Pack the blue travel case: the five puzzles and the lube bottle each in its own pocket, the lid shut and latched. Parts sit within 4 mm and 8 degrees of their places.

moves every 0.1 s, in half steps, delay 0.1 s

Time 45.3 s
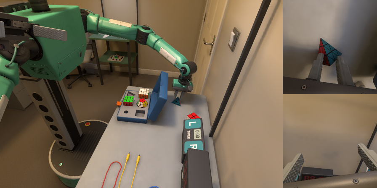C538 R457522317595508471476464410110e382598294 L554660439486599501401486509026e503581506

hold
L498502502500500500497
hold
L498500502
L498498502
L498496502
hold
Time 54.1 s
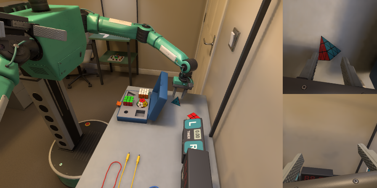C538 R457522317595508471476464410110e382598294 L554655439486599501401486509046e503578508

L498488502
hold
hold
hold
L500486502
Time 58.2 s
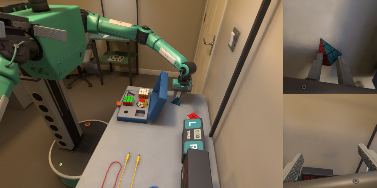C538 R457522317595508471476464410110e382598294 L553661439486599502401486509027e502581506

L498496504500500500497
hold
L498498502
L498500502500500500497
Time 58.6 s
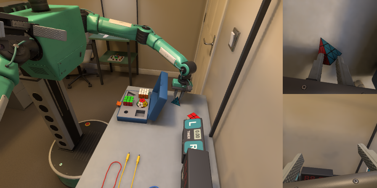C538 R457522317595508471475464410110e382598294 L553660439486599502401486509025e502581507

hold
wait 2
L498498502500500500497
hold
L498498502
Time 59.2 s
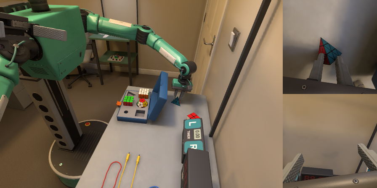C538 R457522317595508471476464410110e382598294 L554660439486599502401486509023e503581507

hold
L496500502
L496500502500500500497
hold
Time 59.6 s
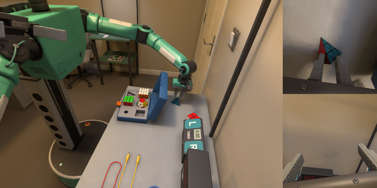C538 R457522317595508471476464410110e382598294 L553659439486599502401486509022e503580507

L498500502
hold
L498498502
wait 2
L498498502500500500519
L498500502
L498508502
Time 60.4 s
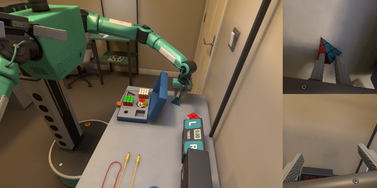C538 R457522317595508471476464410110e382598294 L553659439486599502401486509020e503580507

L498514502
hold
hold
L500498502498500498497
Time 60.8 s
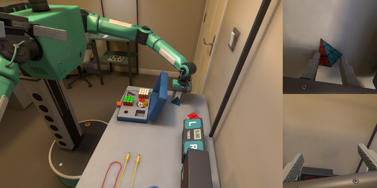C538 R457522317595508471476464410110e382598294 L553661439486599502401485509040e502581506

hold
L498498502500500500497
hold
L498498500500500500497
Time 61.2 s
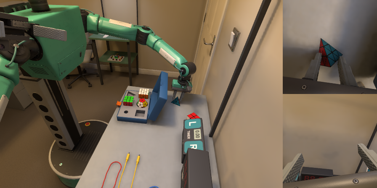C538 R457522317595508471476464410110e382598294 L553661439486599502401486509033e502581506

L498498502
L498498502500500500497
hold
hold
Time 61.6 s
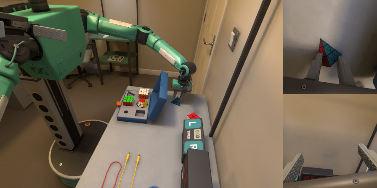C538 R457522317595508471476464410110e382598294 L553661439486599502401486509030e502581506

L498502504500500500497
hold
hold
L498498502
hold
L498498502
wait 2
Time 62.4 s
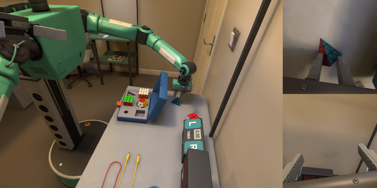C538 R457522317595508471476464410110e382598294 L553661439486599502401486509028e502581506

L498498504
L498494504500500500497
hold
hold
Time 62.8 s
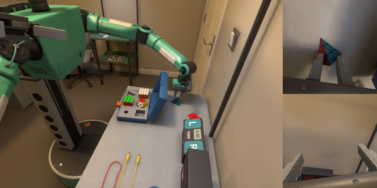C538 R457522317595508471476464410110e382598294 L553660439486599502401486509026e502581507

L498498502500500500497
hold
hold
L498502500498500500497
hold
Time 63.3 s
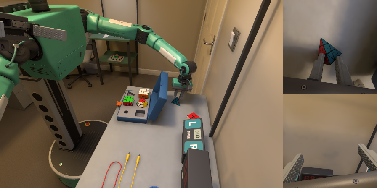C538 R457522317595508471475464410110e382598294 L554659439486599502401486509023e503580507

hold
L496500502
L496498502
hold
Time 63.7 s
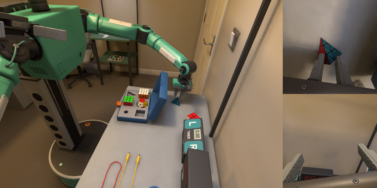C538 R457522317595508471476464410110e382598294 L553659439486599501401486509022e503581507

L498500502
L498500502500500500497
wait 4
L498498502
L498496502
hold
hold
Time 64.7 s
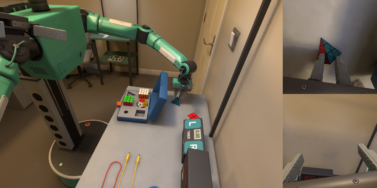C538 R457522317595508471476464410110e382598294 L553659439486599501401486509021e503580507

hold
L498498502500500500497
L498496502
hold
hold
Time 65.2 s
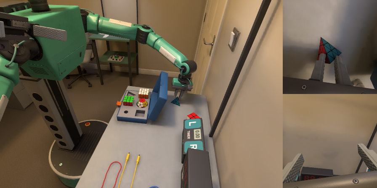C538 R457522317595508471476464410110e382598294 L553658439486599502401486509019e503580507

L498498502500500498497
hold
L498500502500500500500
hold
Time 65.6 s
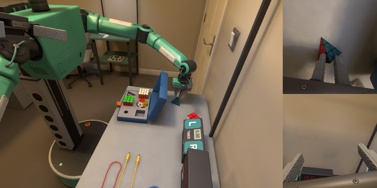C538 R457522317595508471476464410110e382598294 L553658439486599502401486509017e503580507

hold
L500498502
L500496502
hold
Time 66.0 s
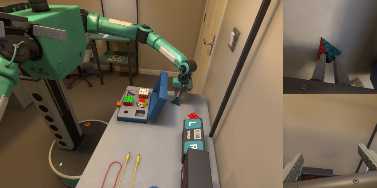C538 R457522317595508471476464410110e382598294 L553658439486599502401486509017e503580507

L498498502500500500497
hold
hold
hold
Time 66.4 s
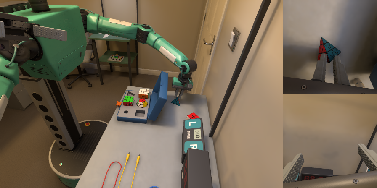C538 R457522317595508471476464410110e382598294 L554657439486599502401486509014e503579507

L498502502500500500497
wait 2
L496498502
L496496502
hold
L498500502500500500497
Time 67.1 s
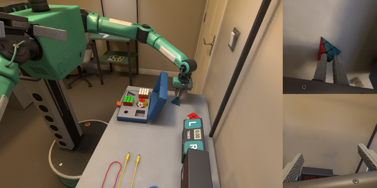C538 R457522317595508471476464410110e382598294 L553657439486599502401486509013e503579507

hold
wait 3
L498500504500500500535
L498496504
L498488504
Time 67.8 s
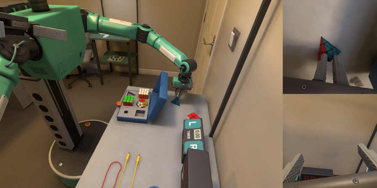C538 R457522317595508471476464410110e382598294 L553657439486599502401486509012e503579507

L500478502
L500476500
L498480500
L498488502
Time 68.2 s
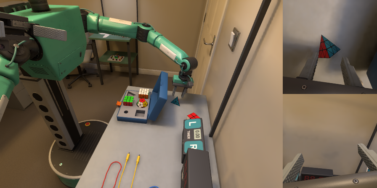C538 R457522317595508471476464410110e382598294 L554653439486599502401486508046e503577508

hold
hold
hold
L498486502
L498474502
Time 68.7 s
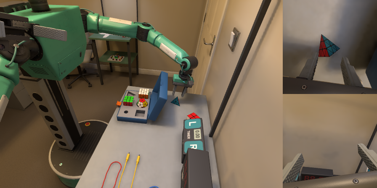C538 R457522317595508471476464410110e382598294 L554652439486599502401486508046e503577508

L500460502
L500456502
L498476502
L498504502498500500500
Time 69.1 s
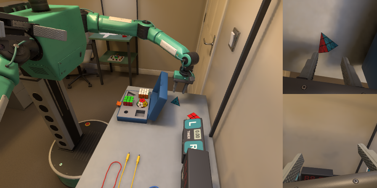C538 R457522317595508471476464410110e382598294 L554646439486599502401486508046e504573509

L498512502
hold
hold
hold
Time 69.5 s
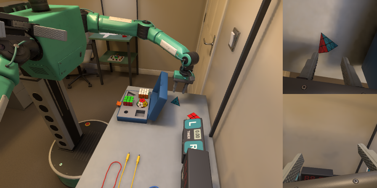C538 R457522317595508471476464410110e382598294 L554646439486599501401486509046e504574510

L498508502
L496520502
L496538502
L496548502
L494548502500500498500
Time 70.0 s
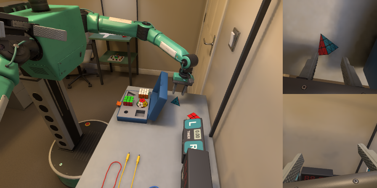C538 R457522317595508471476464410110e382598294 L553649439486599501401486509046e503576509

L494542502500500498497
L496528502
L496518502
hold
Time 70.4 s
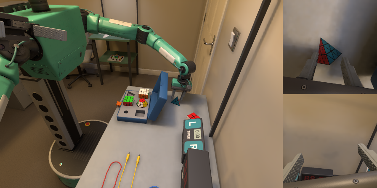C538 R457522317595508471476464410110e382598294 L553659439487599501401487508046e502581508

hold
hold
L500498502500500500497
hold
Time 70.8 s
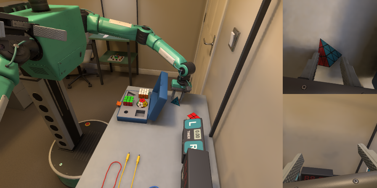C538 R457522317595508471476464410110e382598294 L553661439487599502401487509043e502581507

L498498502500500500497
hold
L498498504500500500497
hold
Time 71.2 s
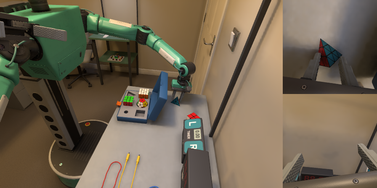C538 R457522317595508471476464410110e382598294 L553661439487599502401486508037e502581507

L498498502500500500497
hold
L498498502500500500497
L498498502
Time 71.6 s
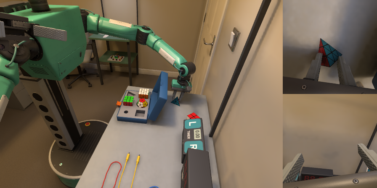C538 R457522317595508471476464410110e382598294 L553661439486599502401486508031e502581507

L498500502500500500497
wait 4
L498498502
L498496502
hold
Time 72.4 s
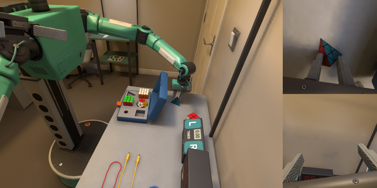C538 R457522317595508471476464410110e382598294 L553661439486599502401486508028e502581507

hold
L498498502500500500497
L498500502
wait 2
L498498502
L498496502
hold
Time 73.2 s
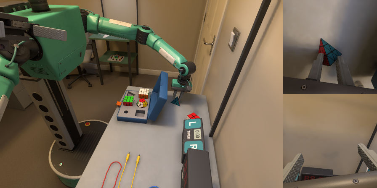C538 R457522317595508471476464410110e382598294 L553660439486599502401486508026e502581507

hold
L498498502500500500497
hold
hold
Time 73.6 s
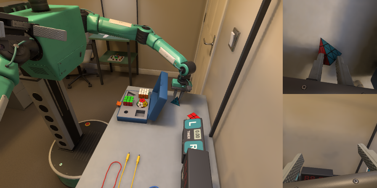C538 R457522317595508471476464410110e382598294 L553660439486599502401486508025e502581507

L498502502498500500497
hold
hold
L498498504
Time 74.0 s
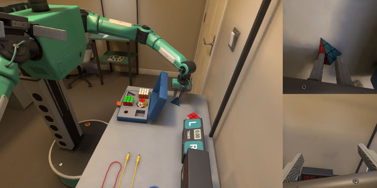C538 R457522317595508471475464410110e382598294 L553659439486599501401486509022e502581507

L498496502
L498496502
hold
L498500502500500500497
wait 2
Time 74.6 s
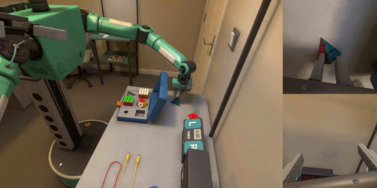C538 R457522317595508471476464410110e382598294 L553659439486599501401486509020e503580508

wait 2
L498498502500500498519
L498500502
L498506502500500500500
L496512502
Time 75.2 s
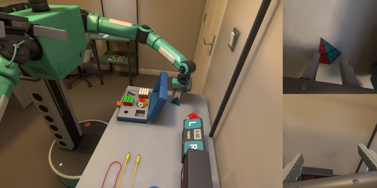C538 R457522317595508471476464410110e382598294 L553659439487599502401487509039e503580508

L498508502
hold
L498498502
L498498502500500500497
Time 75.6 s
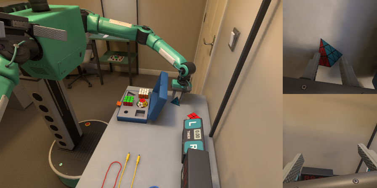C538 R457522317595508471476464410110e382598294 L553661439486599502401486509039e502581507

hold
L498498502500500500497
hold
L498498502500500500497
